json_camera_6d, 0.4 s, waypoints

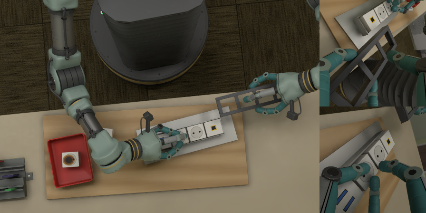R 56 93 1274, 80 -16 58, 49 72 -48, 19, tips 0 -14 144, 17 10 147, -14 12 146. L 271 -24 1232, -73 26 63, -63 8 -77, 58, tips 0 34 147, 33 -19 147, -34 -20 147. Base. Camera 1354, 1 -9 -100
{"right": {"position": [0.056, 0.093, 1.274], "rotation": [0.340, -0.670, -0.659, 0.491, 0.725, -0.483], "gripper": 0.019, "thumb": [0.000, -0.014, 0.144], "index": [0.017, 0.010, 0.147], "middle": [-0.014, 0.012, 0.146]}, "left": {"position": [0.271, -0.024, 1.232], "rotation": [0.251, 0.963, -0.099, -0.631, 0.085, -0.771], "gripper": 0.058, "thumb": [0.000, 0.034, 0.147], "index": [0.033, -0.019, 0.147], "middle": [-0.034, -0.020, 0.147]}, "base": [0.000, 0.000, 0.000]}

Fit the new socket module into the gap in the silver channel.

{"right": {"position": [0.058, 0.092, 1.258], "rotation": [0.359, -0.669, -0.651, 0.501, 0.726, -0.470], "gripper": 0.036, "thumb": [0.000, -0.034, 0.150], "index": [0.017, 0.010, 0.146], "middle": [-0.024, 0.005, 0.147]}, "left": {"position": [0.272, -0.021, 1.233], "rotation": [0.251, 0.963, -0.098, -0.632, 0.086, -0.770], "gripper": 0.043, "thumb": [0.000, 0.034, 0.147], "index": [-0.012, -0.014, 0.127], "middle": [0.011, -0.014, 0.127]}, "base": [0.000, 0.000, 0.000]}
